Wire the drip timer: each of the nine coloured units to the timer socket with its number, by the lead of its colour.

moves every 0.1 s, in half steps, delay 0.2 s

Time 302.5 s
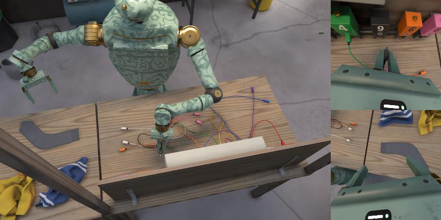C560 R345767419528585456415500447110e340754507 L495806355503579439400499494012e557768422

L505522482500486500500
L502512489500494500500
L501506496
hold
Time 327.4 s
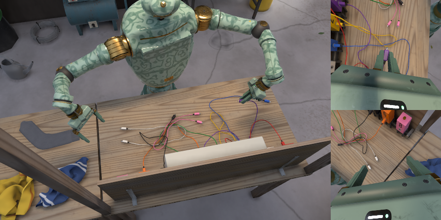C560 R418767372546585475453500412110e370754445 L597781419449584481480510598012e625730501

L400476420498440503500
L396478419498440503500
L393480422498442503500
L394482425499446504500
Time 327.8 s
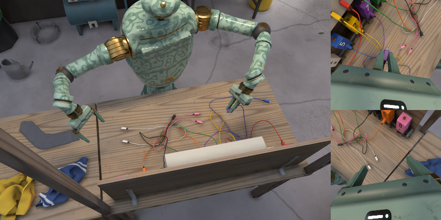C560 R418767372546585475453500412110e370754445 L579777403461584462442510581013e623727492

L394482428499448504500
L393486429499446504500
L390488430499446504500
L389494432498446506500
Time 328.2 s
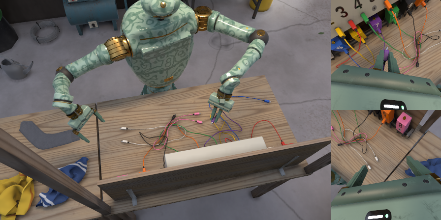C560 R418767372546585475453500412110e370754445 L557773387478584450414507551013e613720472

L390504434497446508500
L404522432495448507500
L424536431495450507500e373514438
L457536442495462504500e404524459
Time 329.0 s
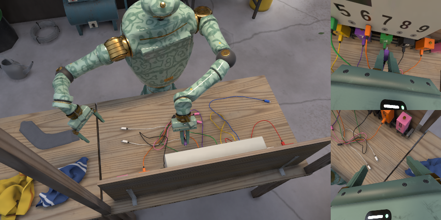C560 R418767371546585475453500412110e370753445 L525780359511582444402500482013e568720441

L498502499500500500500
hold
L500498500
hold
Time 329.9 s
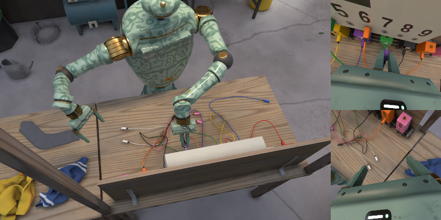C560 R418767372546585475453500412110e370754445 L526781357511582443402501481013e567721441

L523496467
L516500472499500502500
L509502477
L505500479
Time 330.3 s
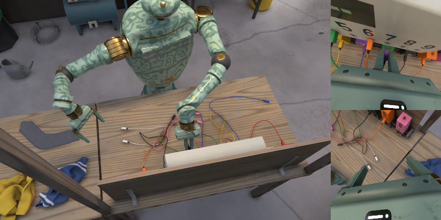C560 R418767371546585475453500412110e370754445 L530780351511582444402500480013e565723440

L505498479
L506498477
L506498473
hold
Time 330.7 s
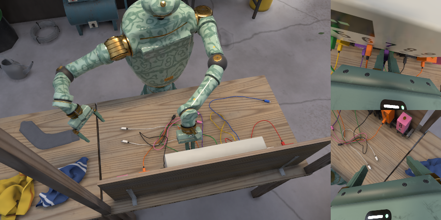C560 R418767372546585475453500412110e370754446 L531781347511583445402500481012e560726439

hold
L503498492
L501498503
L499498504
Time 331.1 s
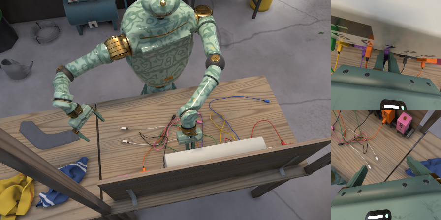C560 R418767372546585475453500412110e370754446 L531781347511583445402500480012e559726439

hold
hold
hold
hold
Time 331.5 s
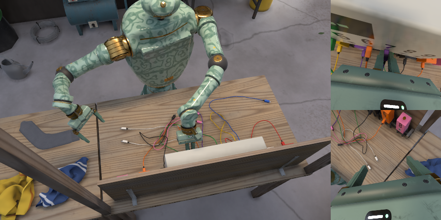C560 R418767371546585475453500412110e370754445 L531781347511582443402500480012e562726439

R499498502500500500460 L499498504500500500515
R499498502500500500460
R501500503500500500460
R502500501500500500464
hold
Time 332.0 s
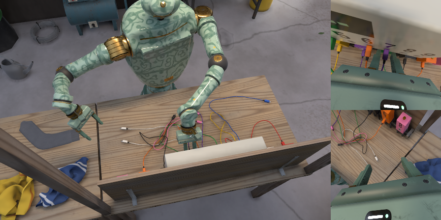C560 R418767372546585475453500412070e370754446 L531781347511582443402500480027e562725439

L500498500
L499490509
L496476524
R516502501498500496500 L503458541502502501500
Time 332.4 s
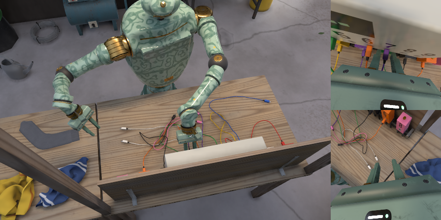C560 R418767372546585475453500412034e370754445 L531781347511582444402500480027e563725440

R542508502494500491500 L518446563504508501500e572446522
R572516505490500486500 L545448577507514500500
R600522510489498485500 L575464582512520501500
R616524514489498485500 L593478583513522502506
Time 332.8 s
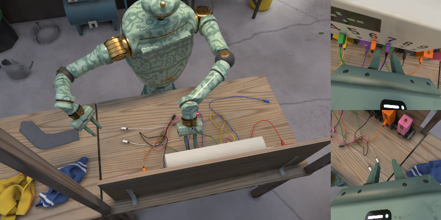C560 R424769372550582473453500412034e371758446 L533771357509583444401500484027e577715444

R621524517490498483500e528544490 L599486582512522501500
R619524521491498484500e529542486 L599486585513522499500
R620524524492498487500e531536475 L598486584513524499500
R620524526494498491500e535534466 L601488583513524499500
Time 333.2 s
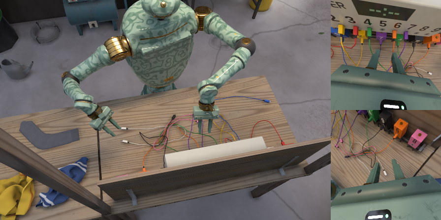C560 R445773374558575468454498411034e375764445 L550767373501586449400500498033e596713455

R619524528496496492500e544536460 L602492584513522499500
R619522531496496492500e554542457 L602492584513522499500
R619522535496496495500e569550455 L599494585512522496500
R615522537498496496500e584556463 L598496584512522496500
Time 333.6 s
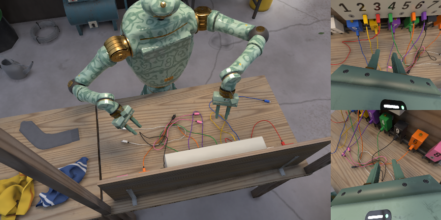C560 R473780380564569466456498410034e386773435 L573764393493591458401500516033e617714479

R615522540499496497500e599560468 L601498586512522496500
R618520544498496499500e609558475 L603500587512522496500
R615520547500494500500e614552481 L601500586512522496500
R613520548502494504500e618544491 L601502583511522495500
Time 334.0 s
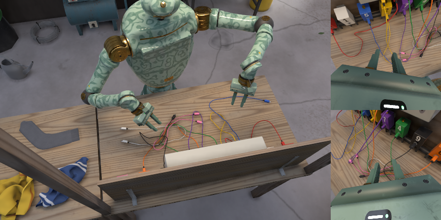C560 R495784386567567467457498410034e400783429 L591763408489593466405500530033e623716494

R610522551504494505500e618536498 L601504583512522493500
R609524553503494507500e613526505 L601506586512522493500
R606532553504494508500e607520513 L601506586512524493500
R601544554505494511500e597514518 L601508586512524493500
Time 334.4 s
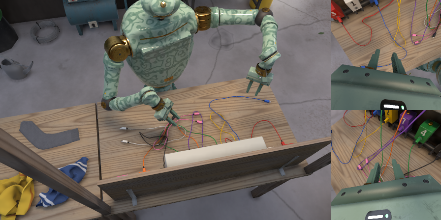C560 R522789398566569471462498408034e431793427 L615764428487596476412500547033e627718514

R592560553507492512500e585510521 L601510586510524492500
R575576549509492516500e566506521 L590512578510522492500
R558588542509492518500 L572510561510518492500
R539584532507494515500 L546508539506512495500
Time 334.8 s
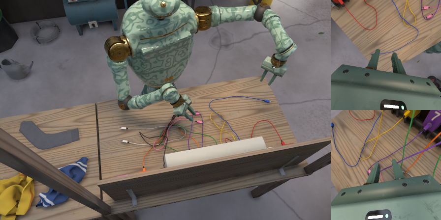C560 R543800409562575477466499406034e449796431 L636766446488598485421500562033e626720524

R518566517504496508500 L519504518
R504544508502496504500
R499524504
R499510502
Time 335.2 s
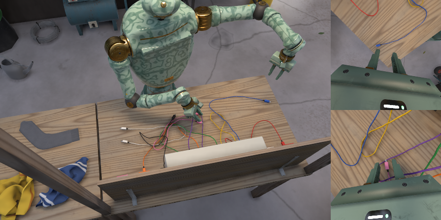C560 R551814414555581482470499405034e453796433 L644767452490599489426500567033e626721526

R500504500
hold
hold
hold
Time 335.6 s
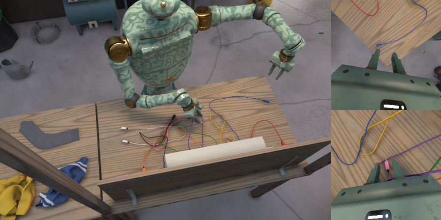C560 R551817414555582483471500404034e453796433 L644767453490599489426500567033e626721526

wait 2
R499526502500502500494
R502550501500504500500
R502550501
R499536502
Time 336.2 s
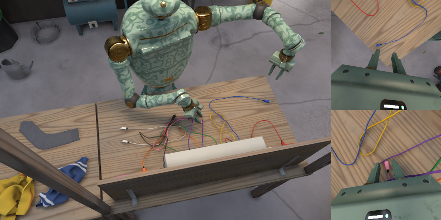C560 R551821414555582483470500405028e452797434 L644767452490599489426500567033e626721526

R497522501
R497510501
hold
hold
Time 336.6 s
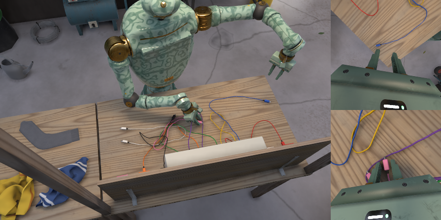C560 R551828414555582482469500405028e451797435 L644767452490599489426500567033e626721526

R500500500500500500472
hold
hold
hold
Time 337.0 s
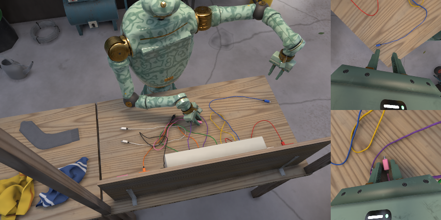C560 R551828414555582482469500405013e451797435 L644767452490599489426500567033e626721526

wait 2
Re498492482
R500498500e493480449
Re492468429
Re496460425 L500498500
